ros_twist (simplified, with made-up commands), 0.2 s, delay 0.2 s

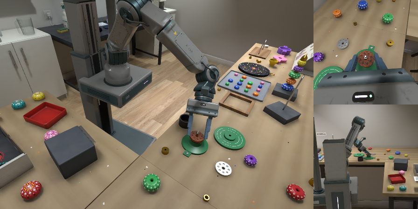R 612 -245 54, 18 -68 -71, -97 -26 -1, 50. Camera 675 -732 525, -35 72 -60, 88 47 6

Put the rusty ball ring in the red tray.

twist: {linear: {x: 0.005, y: 0.000, z: 0.010}, angular: {x: 0.01, y: -0.01, z: -1.15}}
gripper: {position: 0.041}
